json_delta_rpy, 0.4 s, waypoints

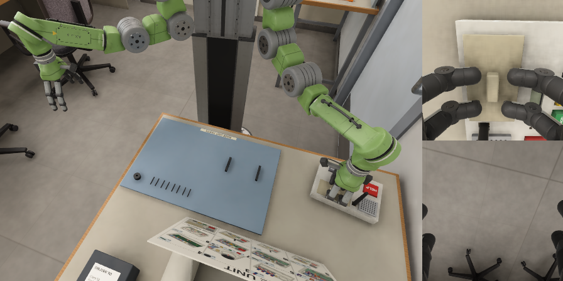R 335 -521 947, 0 0 -100, 99 11 0, 126, tips 18 -74 147, 18 74 147, -18 74 147, -18 -74 147. L 507 465 841, 0 0 -100, -95 31 0, 22, tips 18 20 129, 18 -18 129, -18 -18 129, -18 17 129. Base. Camera 922 140 1579, -59 -12 -80, -19 98 0

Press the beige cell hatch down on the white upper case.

{"right": {"position": {"x": 0.0, "y": -0.2, "z": -0.2}, "middle": {"middle_x": 0.0, "middle_y": -0.1, "middle_z": 0.0}}, "left": {"position": {"x": -0.9, "y": -0.5, "z": -15.4}, "rotation": {"roll": 0.4, "pitch": -1.5, "yaw": 0.6}, "grip": 0.19, "thumb": {"thumb_x": 0.0, "thumb_y": 0.1, "thumb_z": 1.8}, "index": {"index_x": 0.0, "index_y": -1.8, "index_z": 1.6}, "middle": {"middle_x": 0.0, "middle_y": -1.8, "middle_z": 1.6}, "ring": {"ring_x": 0.0, "ring_y": 3.5, "ring_z": 1.5}}, "base": {"forward": 0.1, "left": 0.8, "turn_left": 0.0}}
